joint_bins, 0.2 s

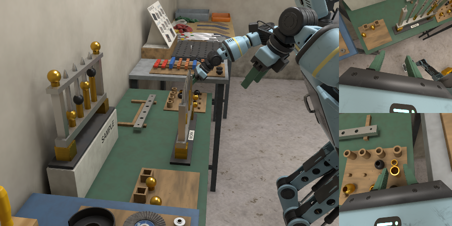R joints 113 67 -113 82 83 -21 11, 629 -484 60, 67 12 -73, 18 -98 1, 42. L joints 154 85 -86 126 -67 91 -167, 381 339 396, 41 -29 -86, -57 -82 0, 56. Torso joints 407. Base. Camera 494 1244 718, 12 -89 -44, -99 -14 0

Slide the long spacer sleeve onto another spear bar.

128 128 128 128 129 128 127 4 128 128 128 128 128 128 128 130 128 128 128 128
